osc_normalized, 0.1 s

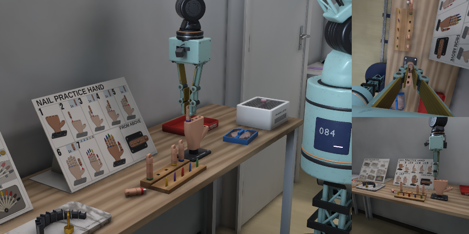R 432 -404 183, -1 -1 -100, 1 -100 1, 14. Camera 1794 504 623, -78 -55 -28, -58 82 0

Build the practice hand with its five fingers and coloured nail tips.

[-0.001, 0.000, 0.000, 0.000, 0.000, 0.000, 0.56]
